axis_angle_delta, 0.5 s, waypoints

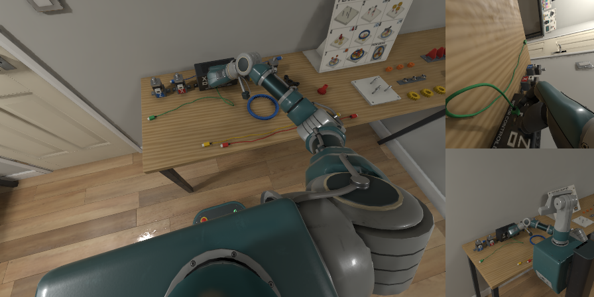R 667 -139 53, 61 -2 -79, 3 100 -1, 5, tips 15 32 124, 16 59 125, 7 45 62, -10 43 55, -22 42 50. Base. Camera 112 -20 563, 40 -11 -91, -27 -96 0

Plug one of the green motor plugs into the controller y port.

position: 0.3 -0.1 -0.1; rotation: -0.26 -0.43 -0.87 0.2; gripper: 0.0; thumb: 0.1 0.8 -0.2; index: 0.1 -0.8 -0.2; middle: 0.0 0.0 0.0; ring: 0.0 0.0 0.0; little: 0.0 0.0 0.0
base: 0.0 0.0 0.0
